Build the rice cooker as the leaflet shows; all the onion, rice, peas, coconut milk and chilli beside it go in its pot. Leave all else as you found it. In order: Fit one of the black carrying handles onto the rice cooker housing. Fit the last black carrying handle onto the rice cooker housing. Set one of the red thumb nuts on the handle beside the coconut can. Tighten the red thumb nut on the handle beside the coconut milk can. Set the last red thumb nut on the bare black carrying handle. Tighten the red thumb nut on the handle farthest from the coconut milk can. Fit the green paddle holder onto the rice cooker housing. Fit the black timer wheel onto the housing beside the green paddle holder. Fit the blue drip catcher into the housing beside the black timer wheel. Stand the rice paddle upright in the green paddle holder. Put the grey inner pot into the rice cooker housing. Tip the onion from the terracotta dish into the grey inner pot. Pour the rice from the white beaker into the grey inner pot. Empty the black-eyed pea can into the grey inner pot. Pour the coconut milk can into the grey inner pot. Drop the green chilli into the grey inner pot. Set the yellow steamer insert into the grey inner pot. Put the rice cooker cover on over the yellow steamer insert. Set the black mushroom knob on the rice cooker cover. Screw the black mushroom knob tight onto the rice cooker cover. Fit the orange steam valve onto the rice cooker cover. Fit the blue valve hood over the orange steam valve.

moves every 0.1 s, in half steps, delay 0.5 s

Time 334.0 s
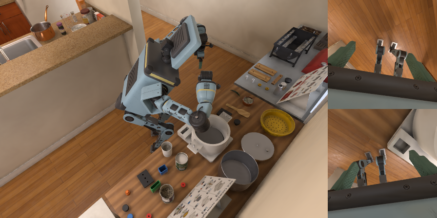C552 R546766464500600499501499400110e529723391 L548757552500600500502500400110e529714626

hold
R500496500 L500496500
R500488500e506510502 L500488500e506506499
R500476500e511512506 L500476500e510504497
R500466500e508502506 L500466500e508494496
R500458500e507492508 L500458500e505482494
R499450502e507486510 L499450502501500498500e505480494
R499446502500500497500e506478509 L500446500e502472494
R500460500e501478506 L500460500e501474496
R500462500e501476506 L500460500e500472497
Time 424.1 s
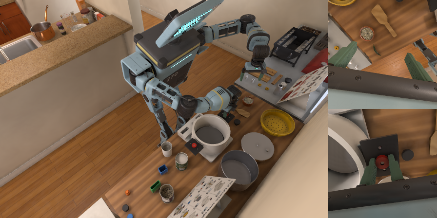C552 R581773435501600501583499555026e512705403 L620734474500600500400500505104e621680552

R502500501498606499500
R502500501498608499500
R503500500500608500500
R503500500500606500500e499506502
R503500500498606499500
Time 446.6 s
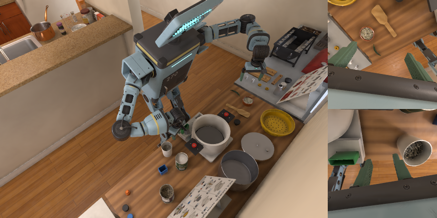C552 R493777396496600499448497415044e423709374 L620734474500600499400500505104e621679552

R438502416501476506500
R437506415501476506500
R437508417501474506500
R437510417500474507500
R438512416500476507500
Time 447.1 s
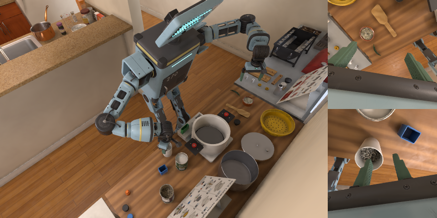C552 R476777373491600497469494405044e407702379 L620734474500600499400500505104e621679552

R438512416501476506500
R438512416502474507500e501494498
R438512416502474507500
R438512416501476506500
R437514417501476506500
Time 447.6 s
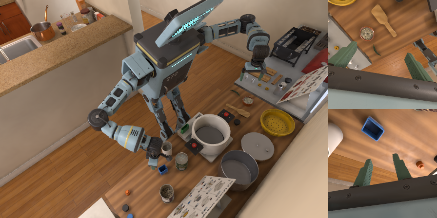C552 R458779350486599495492494401044e400699383 L619734474500600499400500505104e621679552

R437512417501474506500
R438512416501474506500
R442512418502476507500
R449512429501478506500
R457510440499482504500
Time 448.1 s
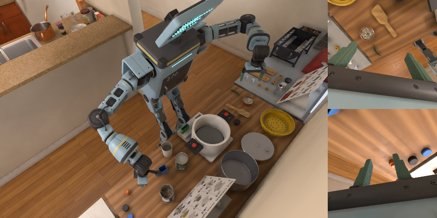C552 R443782330482598494512496401044e401698382 L620734474500600500400500505104e621679552

R470506457499488504500
R482504474500492503500e523502490
R493502490
R500500497
hold
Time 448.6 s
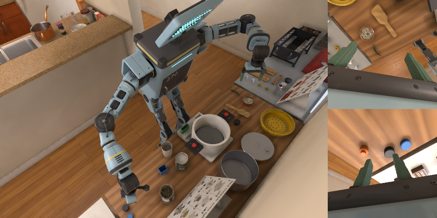C552 R427785309479597491534499406044e408702379 L620734474500600500400500505104e621679552

hold
R498508499
R495520496
R492538497
R488554496
R488556493499500502500
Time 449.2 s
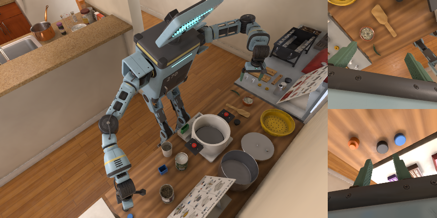C552 R423786304478597491538500408044e413704377 L619734474500600500400500505104e621679552

R489552494
R492542497
R491534498
R492526497
R495520496
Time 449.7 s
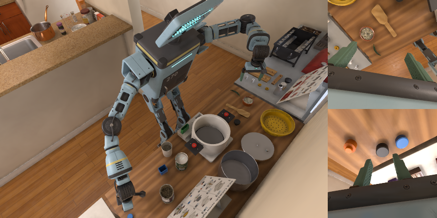C552 R421795303477597491538500408044e419710376 L619734474500600500400500505104e621679552

R498512499
hold
hold
R500500500500500500460
R500500500500500500460
